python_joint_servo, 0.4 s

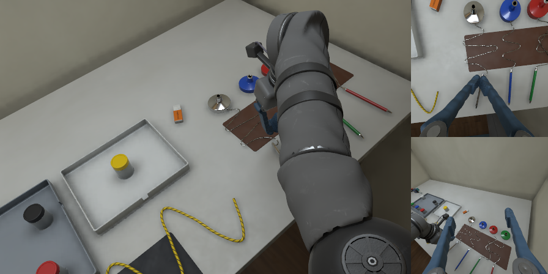R joints 141 -16 107 142 79 104 -161, 431 -447 387, 87 0 -50, 0 -100 0, 124. L joints 76 -13 -85 65 99 -99 -121, 510 -226 85, 13 -13 -98, -76 -64 -1, 0. Camera 461 222 618, 27 -56 -78, -95 -30 -11
right.servo_j([2.454, -0.274, 1.865, 2.486, 1.374, 1.808, -2.814])
right.gripper.move(0.124)
left.servo_j([1.321, -0.231, -1.491, 1.141, 1.722, -1.721, -2.120])
left.gripper.move(0.000)

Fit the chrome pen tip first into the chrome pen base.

right.servo_j([2.453, -0.275, 1.865, 2.486, 1.375, 1.807, -2.813])
left.servo_j([1.313, -0.229, -1.497, 1.143, 1.731, -1.727, -2.116])
left.gripper.move(0.021)
